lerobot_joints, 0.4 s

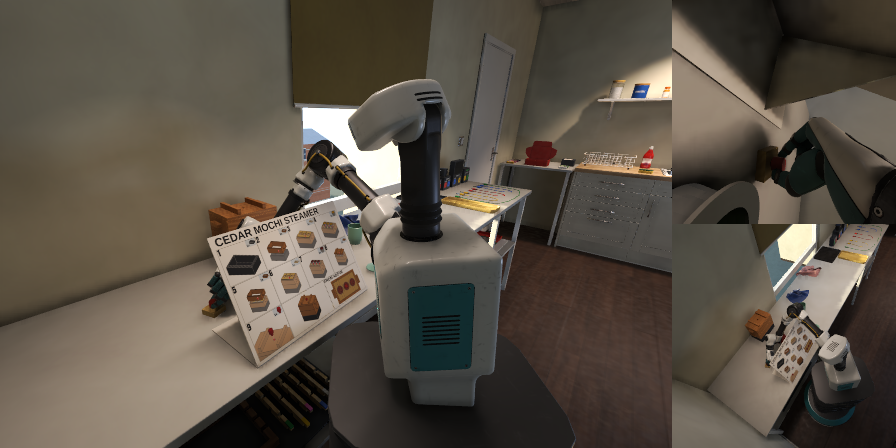R joints -37 132 109 32 38 -11, 515 -221 912, 61 28 -74, -42 91 0, 8, tips 14 28 124, 16 58 126, 7 45 63, -10 42 56, -22 41 51. Torso joints 248. Base. Camera 156 474 1399, 4 -94 -34, -100 -5 1
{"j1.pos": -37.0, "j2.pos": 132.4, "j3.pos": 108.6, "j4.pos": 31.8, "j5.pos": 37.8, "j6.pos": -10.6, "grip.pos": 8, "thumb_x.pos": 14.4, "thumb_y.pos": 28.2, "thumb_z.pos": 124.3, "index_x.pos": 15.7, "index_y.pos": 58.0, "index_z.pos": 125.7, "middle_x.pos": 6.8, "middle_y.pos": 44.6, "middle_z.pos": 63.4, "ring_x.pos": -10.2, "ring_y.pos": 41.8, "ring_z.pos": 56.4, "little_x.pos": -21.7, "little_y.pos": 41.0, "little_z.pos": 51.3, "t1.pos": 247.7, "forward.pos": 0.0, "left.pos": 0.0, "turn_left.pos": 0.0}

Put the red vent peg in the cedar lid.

{"j1.pos": -32.2, "j2.pos": 130.1, "j3.pos": 107.3, "j4.pos": 23.5, "j5.pos": 39.9, "j6.pos": -1.4, "grip.pos": 0, "thumb_x.pos": 19.2, "thumb_y.pos": 62.4, "thumb_z.pos": 110.3, "index_x.pos": 23.0, "index_y.pos": 25.0, "index_z.pos": 108.6, "middle_x.pos": 6.8, "middle_y.pos": 44.7, "middle_z.pos": 63.2, "ring_x.pos": -10.6, "ring_y.pos": 42.1, "ring_z.pos": 56.2, "little_x.pos": -21.7, "little_y.pos": 42.0, "little_z.pos": 50.3, "t1.pos": 247.7, "forward.pos": 0.1, "left.pos": 0.0, "turn_left.pos": 0.0}
